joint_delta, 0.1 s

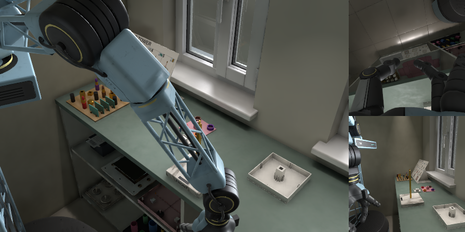R joints 66 69 19 87 -37 30 -115, 491 -568 107, 0 0 -100, 0 100 0, 35, tips 0 -30 176, 30 123 158, 0 28 178, -30 123 158. Torso joints 742. Base. Camera 165 -1034 1009, 33 73 -59, 91 -41 0

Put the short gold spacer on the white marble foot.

R502493502505501503500501t500500500i500503498m500500500r500503498 T475 B500500500
